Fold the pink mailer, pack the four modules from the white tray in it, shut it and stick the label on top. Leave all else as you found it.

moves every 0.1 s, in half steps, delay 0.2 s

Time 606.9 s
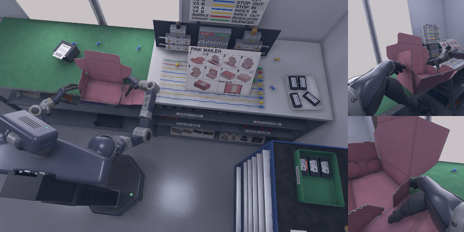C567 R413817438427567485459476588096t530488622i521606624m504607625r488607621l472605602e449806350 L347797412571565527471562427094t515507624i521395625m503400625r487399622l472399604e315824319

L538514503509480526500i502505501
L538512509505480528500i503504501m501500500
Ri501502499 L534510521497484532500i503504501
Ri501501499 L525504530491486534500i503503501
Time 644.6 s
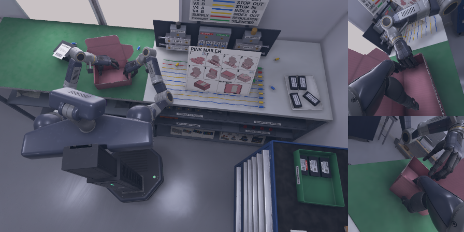C567 R423817458480598496405480474002t518545620i522563624m504562623r488561621l473562609e481795403 L392793455501600501409501458096t516512623i521396625m504394626r488393622l473399604e334792399

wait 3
R490504506494492508500t501512494i499491497m501496499r500498499 L496538500
R484484516492486516500t500501500i500499500m500499500r500499500l500500501 L490576498498500500500
R484482514496490514500t500499500i500501500m500501500r500502500l500502500 L488590498
R492482502498498506500t499498500i500502500m499503500r500504500l500504500 L488582496500498500500
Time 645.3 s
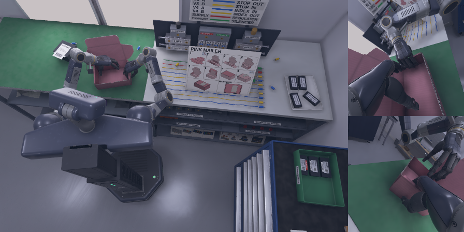C567 R423817459479598494407478472003t518545620i522563625m504562624r488560621l473562609e480794404 L392796455501600502409501458096t516512623i521396625m504394626r488393622l473399604e333794397

R500460492498512508500t499498500i500503500m500504500r500504500l500504499 L492570494500498500500
R504432490498522512500r500503500l500503500 L494560494
R506420492498526514500t500501499m500500499 L498550498
R508424496494528514500t499496500i500502500m500501500r500505500l500504500e520506486 L500538498
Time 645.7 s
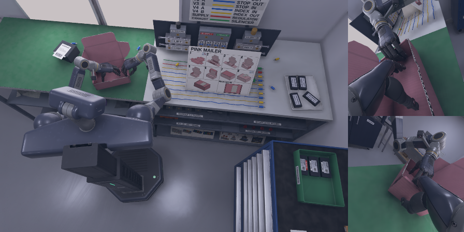C567 R420811461471595491409470472011t518540621i522566625m503564624r488564621l473566609e478792406 L390814455501600500410501457096t516512623i521396625m504394626r488393622l473399604e333803389

R526446499480534514500t498486502i500504500m500505501r500507500l500508500 L498536498496500504500
R550472507466538517500t498486503i499502500m500505501r500505500l499506500 L498536498
R560482511458538519500t498483503i499507501m500510501r500509500l499509500
R560484511458538519500t499491502i499503501m500504501r500503500l499503500 Lt500498501i501497499
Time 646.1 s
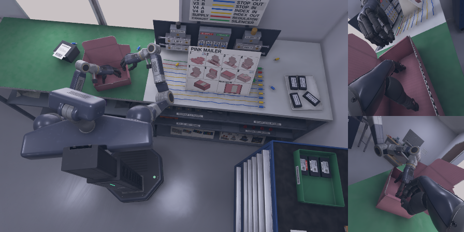C567 R423795459460591493409460495017t517536621i522569625m503567624r488569621l473570609e483794403 L390818455502600502410503457096t515513623i521396625m504394624r488393622l473399604e333805386

R554484509458538517500t500488501i500510501m501510501r500509500l500509500 Lt499497501m499499502
R546484513458538517500t500496500i500502500m501502500r500501500l500501500 Li501497499
R531484525460538517500t500492500i500507500m500507500r500507500l501506500 Lt499496501i500499500m499499503
R515488534458538517500t500498500i500501500m500501500r500501500l500501500
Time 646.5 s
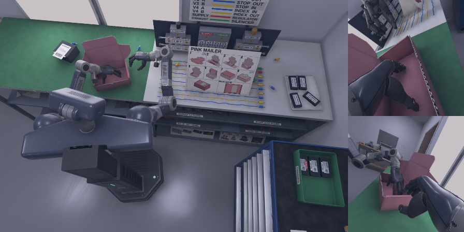C567 R435791460444580481419452534040t515520625i521575626m504575626r488576621l472578609e487798397 L390818455502600503410503457096t516514622i521395624m505394624r488393622l473398604e333805386

R507490538458538517500t500494500i500506500m500506500r500506500l500504500e504508488 Lt499496501m499499503
R507492540460538519500t500497500i500502500m500502500r500502500 Lt499495501
R507492538460540519500t500495500i500505500m500505500r500505500l500505500
R507492538458540517500
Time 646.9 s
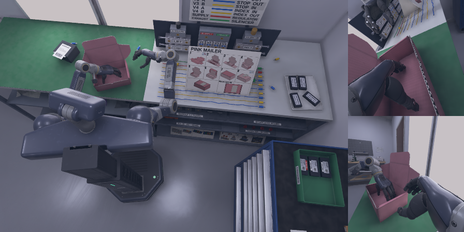C567 R439787467428565477441459569051t515514625i521580626m504580626r488580621l473582609e488800394 L390818455503600503410504457096t515514622i521394624m505394625r488393622l473398604e333805386

R505490538458538517500t500496500i500504500m500504500r500504500l500504500
R505490538460538519500t500496500i500504500m500503500r500504500l500503500 Lt499494501m498499501
R501490534460538517500m500503500l500503499
R493492530464534515500 Lt499493501
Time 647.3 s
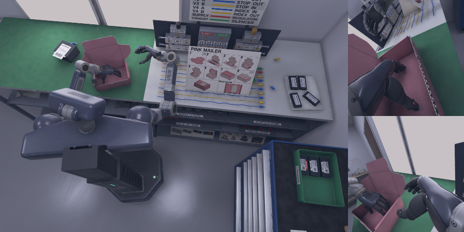C567 R440784475414548483469478593061t515509625i521585626m504585626r488585621l473588609e487802392 L389818455503600503410504457096t515514622i521394624m505394625r488393622l473398604e333805386

R464496519478520510500t500499500 Lt499494501
R438500507492508504500 Lt499495501m498500502
R424500501l499503499 Lm498501502
R428502495e484508498
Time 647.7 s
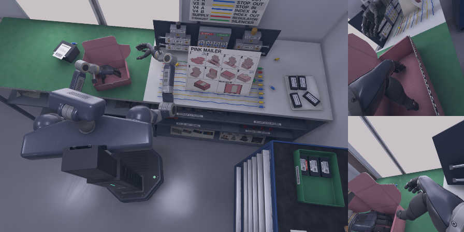C567 R437782481406535494493499600067t515506625i521588626m504588625r488588621l473587610e485805391 L389818455502600502410503457096t515512622i521394624m504392625r488393622l473398603e333805386

R460500479500506500500
R493498462500514500500
R503498454500524500500i500500499
R495500454500530500500 Lm498501502
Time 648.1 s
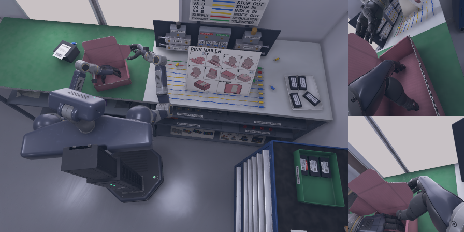C567 R424782479406535496496500600068t515506625i521588626m504588626r488588621l473588610e482807389 L389818455503600502410503457096t516513622i521394624m504393625r488393622l473398603e333805386

R487500458498532500500
R479500464498532500500i500499500 Lt498494501
R473500473500532500500m500498499r500498500 Lm497501502
R470500479500532500500m500497499
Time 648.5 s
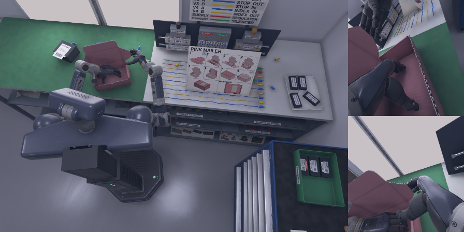C567 R423781470408535516517500599069t515506625i521589625m504590626r487590621l473588610e477816377 L389818455503600503410503457096t515513622i521394624m504393625r488393622l472398603e333805386

R464498487500532500500
R460498493500532500500i500497500 Lm498502502
R454498499500532500500
R450498503500528500500i500496501
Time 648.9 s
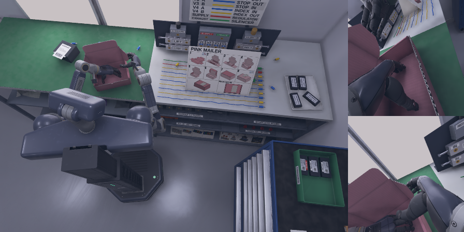C567 R418781465415535539541500591069t515506625i521590625m504589625r488588621l473588610e469820370 L389818454502600503410503457096t515513622i521394624m504393625r488393622l472397603e333805386

R448498509500518500500m501499501
R450500515i501496501m501500501
R466502513i501496500m500501501 Lm498503502
R490504508i501496500
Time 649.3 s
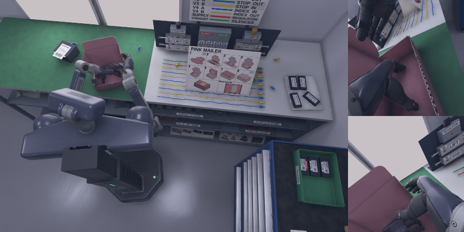C567 R409779466424534556559500581068t515506625i520589625m504587625r488588621l473588610e464820372 L389818454502600503410503457096t515513622i521394624m504393625r488393622l472397603e333805386

R526506501498492498500e518502490
R558506497498486498500t500498500i501498500m500502500r500502500l499504499e527506473 L500530500
R580504494500488500500i500499500e523510464 L500500500m499503502
R590502494t500498500i500501500m500502500r500503500 L500462500m499504502
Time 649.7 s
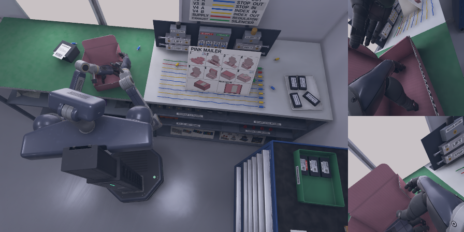C567 R407780466423535554558500582067t515506625i521587626m504588626r488588621l473588609e464819374 L389818454503600503410503457096t515513622i521394624m504393625r488393622l472397603e333805386

R586500492502496496500i499503500 L502428500t500499501
R576500487506490492500t500501500i500502500m500499500r500499500l500499500 L502406496t501503500m501500499e493452542
R560504487514478484500l500499500 L500406494t501504500m501498498e493450542
R546506495520468476500t500502500i500499500m500498500r500497500l500499500 L498416496e497452538
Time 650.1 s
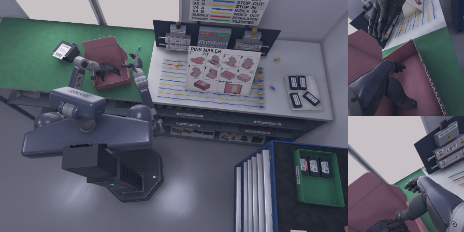C567 R425780466421535550553499585070t515504625i521588626m504590626r487591622l472592608e468821367 L389811455501600500410501457096t514508623i521394624m503396627r488393622l472397603e333802391

R538508499521462474500t501507500i500496500 L500450498
R534510499523460472500t500502500i500497500m500497500r500497500l499501500 L500484500
R532510499523460472500t500507500i500496500m500497499
R532508497523460472500t501516499i499492500m500494499r500497500l499500499
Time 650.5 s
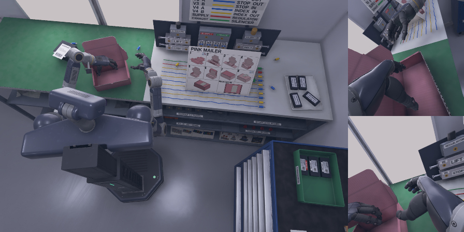C567 R436782464417542537532482593067t515506625i521588626m504588626r488588621l473587610e473821364 L389794455500600500410500457096t514512623i521394624m504394625r488393622l472397603e332793398

R532506495523460472500t500502500i500498500m500499500
R532506495523460472500t500508499i500494500m500496500r500497500l500498500
R530508497523460472500t499493500i500502500m500499500l500499500
R528508497521464474500t500495500m500499500
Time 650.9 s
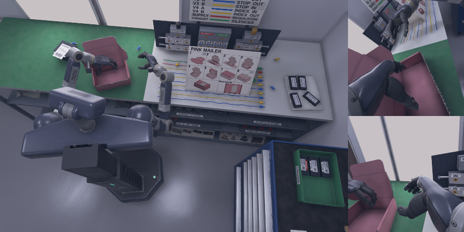C567 R443784463419555520497462592049t516518624i521581626m504583625r488585621l473586609e481817369 L389794455501600500410500457096t514512623i521394624m504394625r488393622l472397603e332792398

R518504498514478484500
Rt500497500
hold
R496498496500500500500
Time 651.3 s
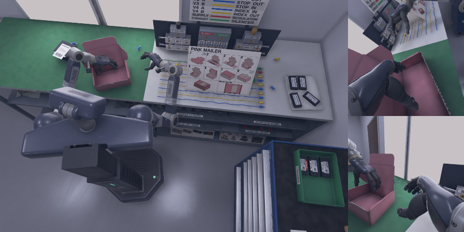C567 R450786463426567510468452582056t515512624i521582626m504583625r488583622l473585609e489811376 L389794455500600500410500457096t514512623i521394624m504394625r488393622l472397603e332792398

hold
R498500498
R498500498
R496500496 L498500496
hold
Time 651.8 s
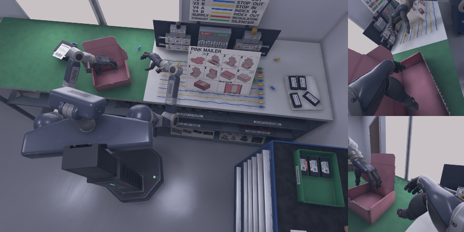C567 R450786462426567510468452582057t515511624i521582626m504583625r488583622l473585609e489811376 L389794455500600500410500457096t514512623i521394624m504394625r488393622l472397603e332792398

hold
hold
R520500486496522490500 L489496470504478494500
R542504475490544480500 L479492442508456490500
R549502467488554478500 L463488435510452488500
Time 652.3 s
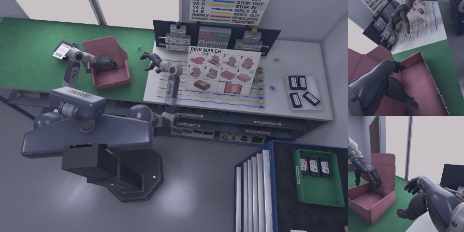C567 R449786462426567510468452582057t515511624i521582626m504583625r488583622l473585609e488811375 L389794454500600500410500457096t514512623i521394624m504394625r488393622l472397603e332793398

R547502469488554478500e495512466 L449488443510456488500
R545504473488552476500e498508476 L429488455510460490500
R546506477488552476500e496506486 L415488464508466492500
R548508475488554476500e496504494 L407488466508468494500
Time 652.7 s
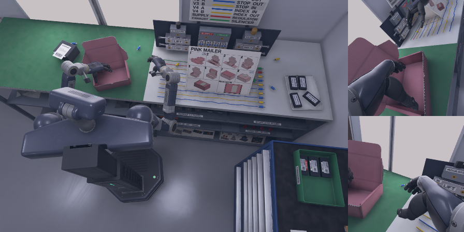C567 R460788457444578528494463593057t515511624i521582626m504583625r488583622l473585609e487815367 L382792443508599508429512431096t514512623i521394624m504394625r488393622l472397603e329804385

R548506475488554476500i500501500 L405488468508468494500
R548504475488554476500 L403490474506470496500
R548504475488552476500 L404492480504474500500
R548506477488552476500 L404494484502476500500
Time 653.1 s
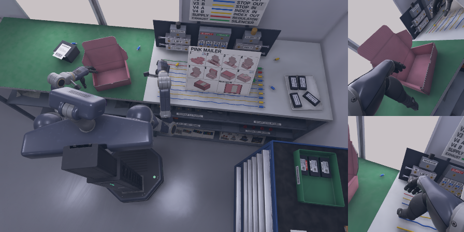C567 R471790452472589537526470592057t515511624i521583626m504583625r488583622l473585609e486816365 L363789436511598518450521416096t514512623i521394624m504394625r488393622l472397603e326811373

R546508479488554478500 L404494484502474500500
R548508479486554478500 L404494484502474500500
R550508477486552476500e517480532 L404494484502474500500
R557506473488550478500 L406494484504474500500
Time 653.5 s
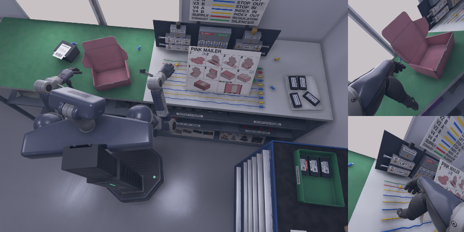C567 R483791447501594535556471577057t515511624i521583626m504583625r488583622l473585609e486815369 L342788432508597522468524408096t514512623i521394624m504394625r488393622l472397603e323813366

R565504469490546484500 L412494486504476500500
R577504458492536494500 L446496489502484500500
R591502452494528502500 L482498494
R597502446496524506500e517502466 L500500498
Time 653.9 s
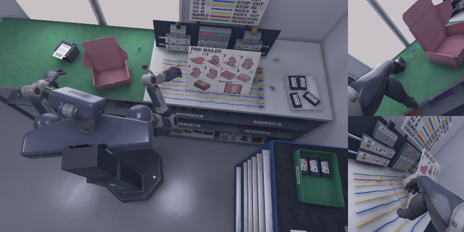C567 R496792441525594521577467555057t515511624i521583626m504583625r488583622l473585609e489812373 L321787430505596526486527405096t514512623i521394624m504394625r488393622l472397603e320814362

R599500444496522506500
R599500444498522506500
R599500444498524504500
R599500442498524504500
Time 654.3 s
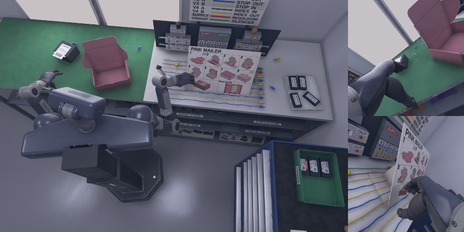C567 R517793430526596513587471540057t515511624i521583626m504583625r488583622l473585609e492813366 L319786429504596526489527404096t514512623i521394624m504394625r488393622l472397603e320814361

R599498442498524506500e526490479
R599498444498524506500e530486481
R601498444498524504500e528484483
R599498444498524504500e528482485
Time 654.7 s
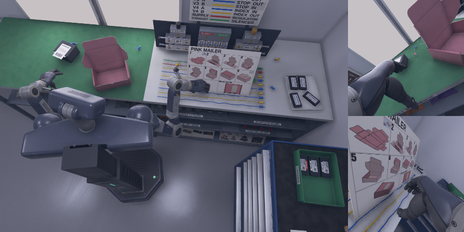C567 R538793417523597507594476524057t515511624i521583626m504583625r488583622l473585609e496812361 L319787429504596526489527404096t514512623i521394624m504394625r488393622l472397603e320814362

R599498442498524506500
R599498442498524506500
R591498446498522504500
R555498467
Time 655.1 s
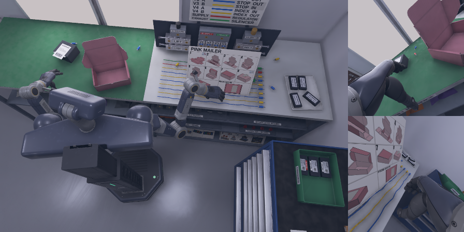C567 R560793405519598502598481507057t515511624i521583626m504583625r488583622l473585609e502808358 L319786429504596526489527404096t514512623i521394624m504394625r488393622l472397603e320814361

R518498488500504498500
hold
hold
hold
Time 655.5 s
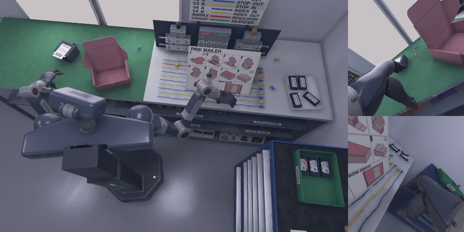C567 R573793397517599499599483497057t515511624i521583626m504583625r488583622l473585609e506805357 L319786429504596526489527404096t514512623i521394624m504394625r488393622l472397603e320814361

hold
B500498500
B499493501
B497485502
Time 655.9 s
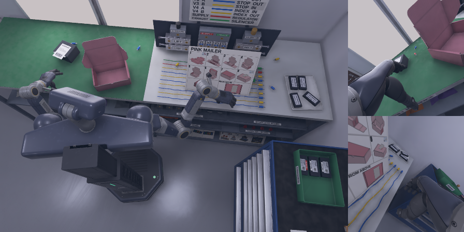C567 R573793398517598499598483497057t515511624i521583626m504583625r488583622l473585609e506805357 L319787429504596526489527404096t514512623i521394624m504394625r488393622l472397603e320814362

B496477503
B495469503
R506504498 B493462504
B492456505
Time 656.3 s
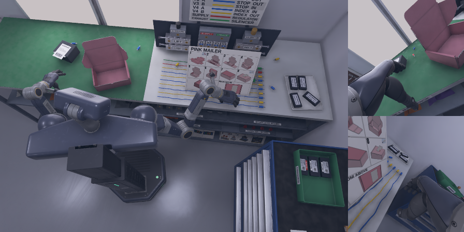C567 R579792398518598499598482498057t515511624i521583626m504583625r488583622l473585609e512805357 L325787428504596526489527404096t514512623i521394624m504394625r488393622l472397603e326814361

B492450505
B491445506
B490441507
B489437507
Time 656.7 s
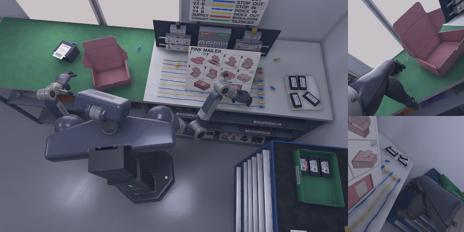C567 R598793399518598499598482499057t515511624i521583626m504583625r488583622l473585609e530805357 L344787425503596526491527404096t514512623i521394624m504394625r488393622l472397603e344814358

B489434507
B489432508
B488431508
B488431507
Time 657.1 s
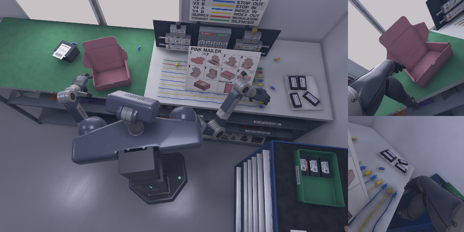C567 R625793401517598500598483501057t515511624i521583626m504583625r488583622l473585609e557805358 L371786422503596527493527404096t514512623i521394624m504394625r488393622l472397603e371814355

B489432507
B489434507
B489437507
B490441507
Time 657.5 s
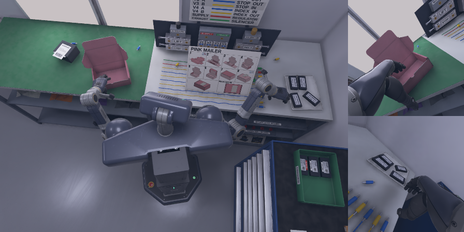C567 R654793404517598500598483503057t515511624i521583626m504583625r488583622l473585609e586805359 L399786419502596527495527404096t514512623i521394624m504394625r488393622l472397603e401814352

B491445507
B492450506
B492456505
B493462504
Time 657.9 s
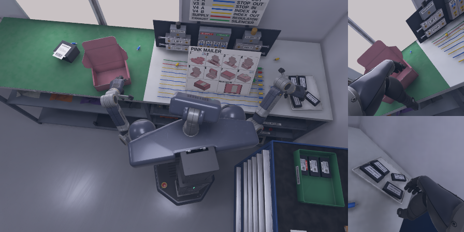C567 R678793407517598501598483505057t515511624i521583626m504583625r488583622l473585609e612805361 L423786417501596527497527404096t514512623i521394624m504394625r488393622l472397603e427814349

B495469503
B496477502
B497485502
hold
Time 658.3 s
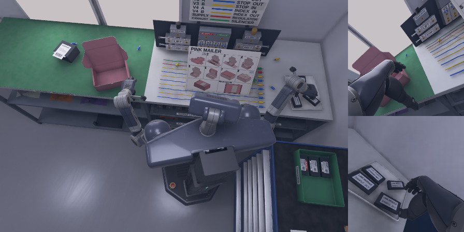C567 R693793409517599501598483507057t515511624i521583626m504583625r488583622l473585609e629805362 L437786415501596527498527404096t514512623i521394624m504394625r488393622l472397603e443814348

hold
hold
hold
hold
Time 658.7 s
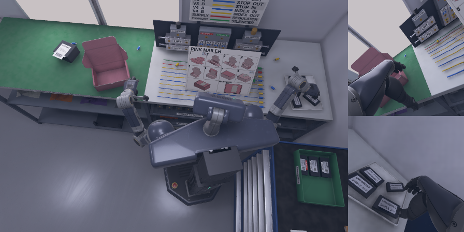C567 R695793409517598501598483507057t515511624i521583626m504583625r488583622l473585609e633805362 L439787415501596527498527404096t514512623i521394624m504394625r488393622l472397603e447814348

hold
hold
hold
R530504507498476506500
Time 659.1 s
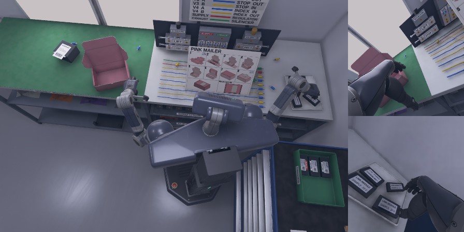C567 R695793409517598501598483507057t515511624i521583626m504583625r488583622l473585609e633805362 L439786415501596527498527404096t514512623i521394624m504394625r488393622l472397603e447814348

R564510515496454512500
R580514516494446514500
R578516518494444514500
R568520517496446514500
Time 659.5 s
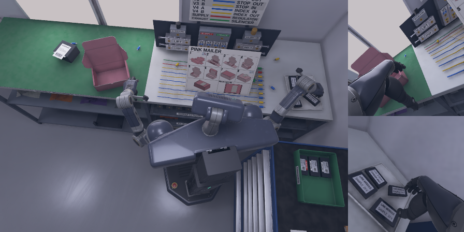C567 R703795412511599501595489528057t515511624i521583626m504583625r488583622l473585609e636802361 L439787415501596527498527404096t514512623i521394624m504394625r488393622l472397603e447814348

R558528513498450512500
R540546507500468506500
R522556504
R508540502
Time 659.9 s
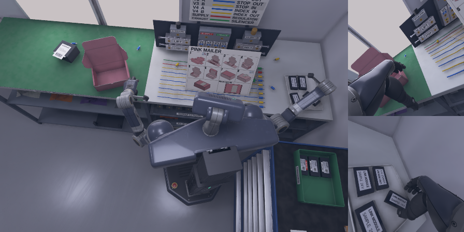C567 R717801415500600500579500562057t515511624i521583626m504583625r488583622l473585609e644792361 L439786415501596527498527404096t514512623i521394624m504394625r488393622l472397603e447814348

hold
hold
R498498496500500500500
R500502496
